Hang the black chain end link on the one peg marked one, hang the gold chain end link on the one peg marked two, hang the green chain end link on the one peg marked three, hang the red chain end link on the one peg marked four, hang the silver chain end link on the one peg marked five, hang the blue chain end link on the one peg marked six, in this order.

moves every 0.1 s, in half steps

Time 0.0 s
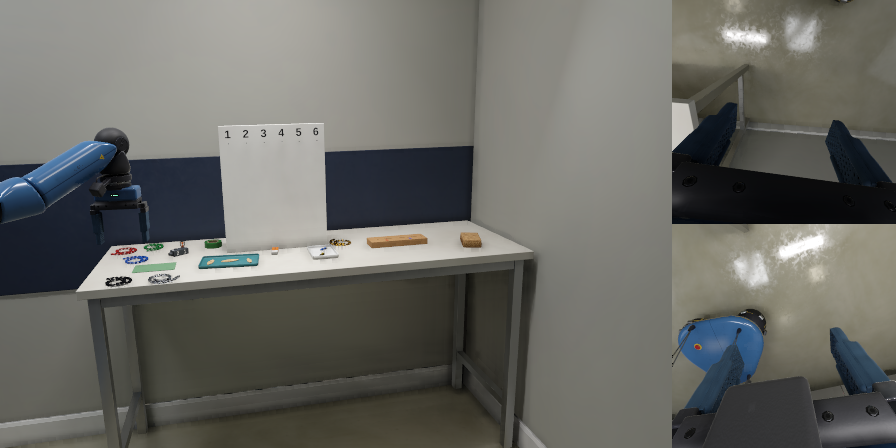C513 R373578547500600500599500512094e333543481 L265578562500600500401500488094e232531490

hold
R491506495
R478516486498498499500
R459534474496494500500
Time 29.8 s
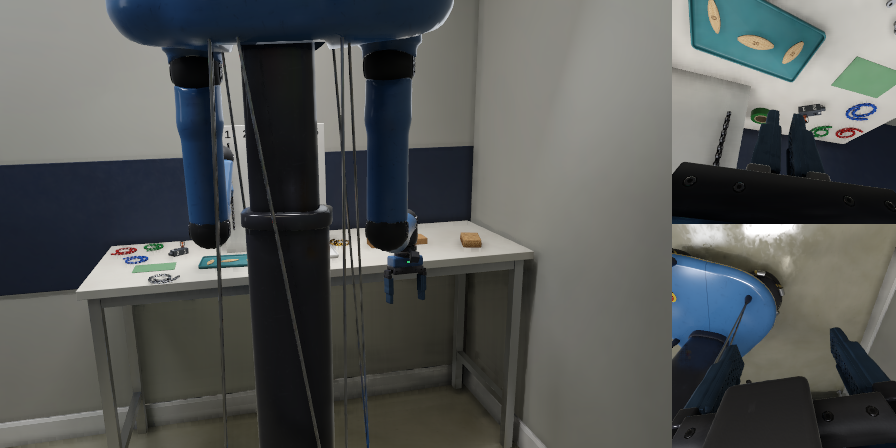C513 R553641603501599485593505535094e533571535 L405586649474585545408492462013e428571551

B524461484
B527455481
B529451479
B531447478
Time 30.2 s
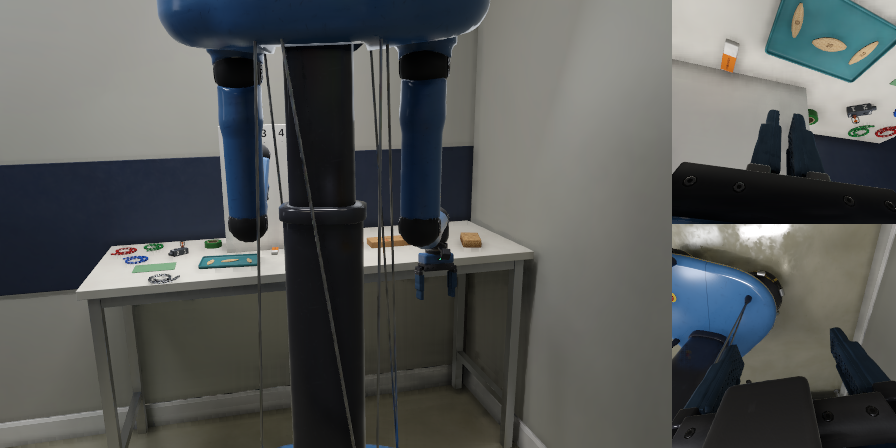C513 R577642609499599485595505530094e553571543 L433586663476585547406492467013e449571564

L503498499 B533444476
L503498499 B534442476
B534442476
B534443476
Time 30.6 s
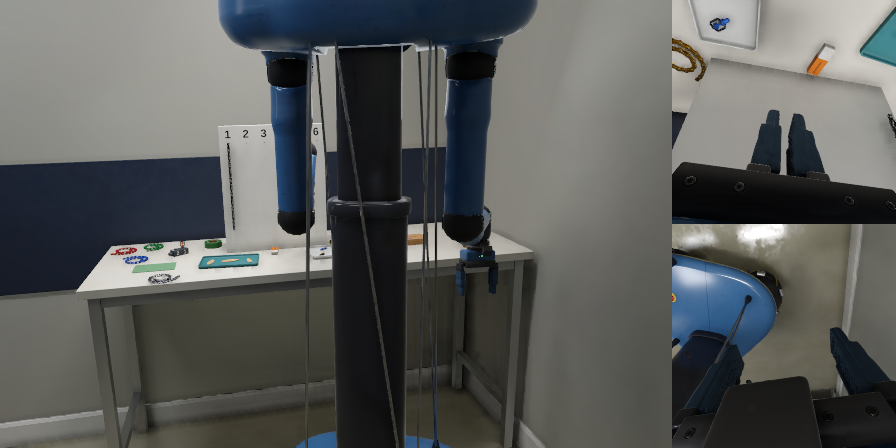C513 R610642615498599485597505523094e581571551 L470586680480585548404492474013e478571580

B533445476
B531448478
B528452480
B525457482
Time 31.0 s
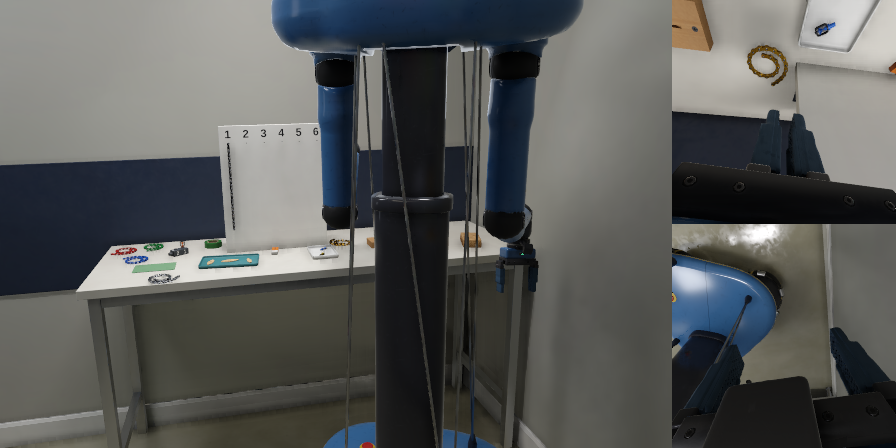C513 R637642618497599485598505517094e606571556 L501586692483585549402491480013e506571592

B522463484
B519470487
B514478491
B509485494
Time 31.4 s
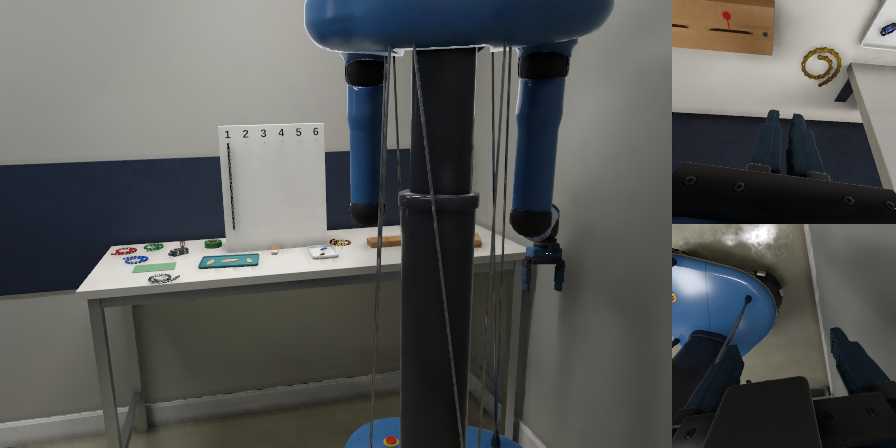C513 R657642619496599485599506512094e622571559 L524586699485585550402491485013e523571599

B505493497
hold
hold
hold
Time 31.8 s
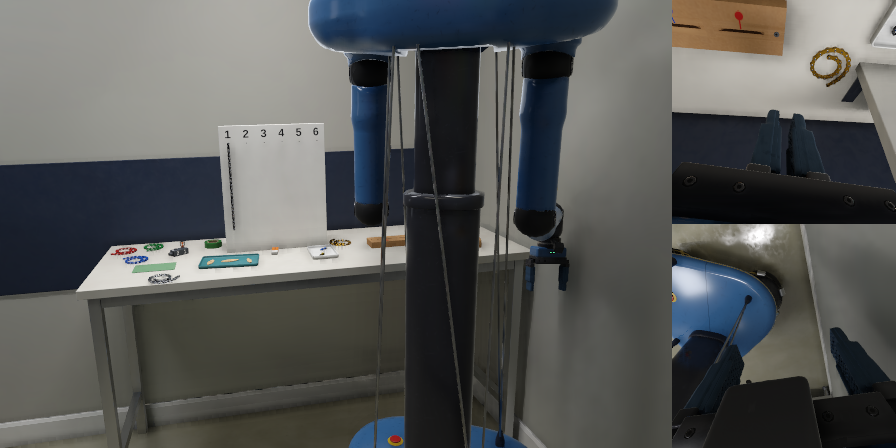C513 R660642620496599486599505512094e624571559 L528586700485585550401492486013e525571600

hold
hold
L493502505498486495500
L480504512497470489500
